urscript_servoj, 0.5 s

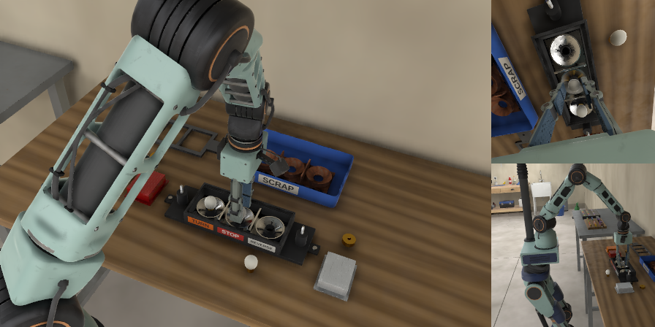R joints 35 36 30 111 -26 40 -80, 482 -87 918, 1 1 -100, -100 0 -1, 36. Torso joints 397. Base. Camera -139 -317 1660, 69 25 -68, 38 -93 4
servoj([0.6187, 0.6280, 0.5227, 1.9346, -0.4534, 0.6905, -1.3913])
rq_move(188)
set_torso([0.397])
set_base([0.000, 0.000, 0.0000])

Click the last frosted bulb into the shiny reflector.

servoj([0.6383, 0.5931, 0.5462, 1.9336, -0.4277, 0.7287, -1.4097])
rq_move(186)
set_base([0.000, 0.000, 0.0003])
